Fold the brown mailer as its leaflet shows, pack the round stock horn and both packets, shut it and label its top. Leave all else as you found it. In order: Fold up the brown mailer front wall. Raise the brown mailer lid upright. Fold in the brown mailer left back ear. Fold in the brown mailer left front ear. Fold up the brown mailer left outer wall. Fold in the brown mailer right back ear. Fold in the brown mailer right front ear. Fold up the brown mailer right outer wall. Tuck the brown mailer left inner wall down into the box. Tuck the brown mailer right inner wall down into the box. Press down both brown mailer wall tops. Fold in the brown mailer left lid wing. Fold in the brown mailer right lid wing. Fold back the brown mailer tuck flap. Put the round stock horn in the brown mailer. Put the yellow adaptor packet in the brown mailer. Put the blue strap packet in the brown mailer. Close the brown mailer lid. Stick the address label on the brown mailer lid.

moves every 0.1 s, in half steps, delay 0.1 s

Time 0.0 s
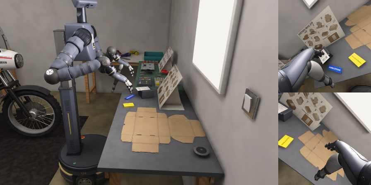C522 R473616554500600500600500509096t515488623i521606624m504606625r487607622l472604602e374585528 L473614637500600500400500491096t515512623i521394624m504394625r487393622l472396602e420615692

hold
R500506500 L500506500
R500518500e500518500 L500518500e500518500
R500532500e501534498 L500532500e501534498
R500534500e501540498 L500536500e502540497
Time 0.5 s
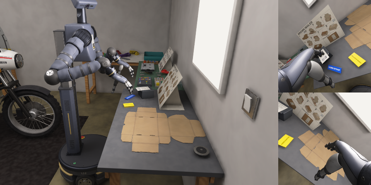C522 R473619554500600500600500509096t515488623i521606624m504606625r487607622l472604602e374586528 L473617637500600500400500491096t515512623i521394624m504394625r487393622l472396602e420616692

R500524500e501528498 L500524500e501528498
hold
hold
R499500502
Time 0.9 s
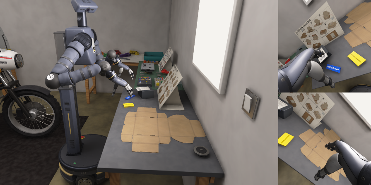C522 R473623554500600500600500509096t515488623i521606624m504606625r487607622l472604602e374592528 L473621637500600500400500491096t515512623i521394624m504394625r487393622l472396602e420622692

hold
hold
B500500501
B500500505
B500500512
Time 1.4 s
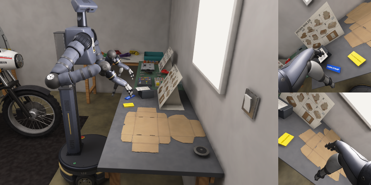C522 R473623554500600500600500509096t515488623i521606624m504606625r487607622l472604602e374592528 L473621637500600500400500491096t515512623i521394624m504394625r487393622l472396602e420622692

B500500520
B500500528
R502500501 B500500535
L501500503 B500500542
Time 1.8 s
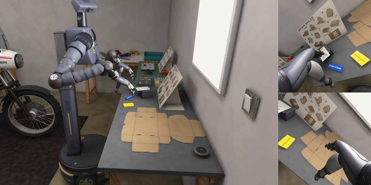C522 R477623558500600500599500513096t515488623i521606624m504606625r487607622l472604602e380592528 L473621641500600500401500487096t515512623i521394624m504394625r487393622l472396602e417622694

R501500503 B500500548
B500500554
B500500560
B500500566
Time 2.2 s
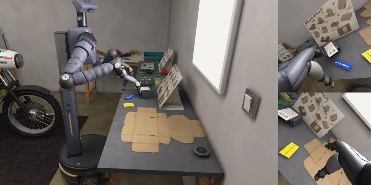C522 R489623573500600500596500528096t515488623i521606624m504606625r487607622l472604602e397592529 L473621655500600500404500472096t515512623i521394624m504394625r487393622l472396602e410622699

B500500570
B500500574
B500500578
L499500502 B500500581
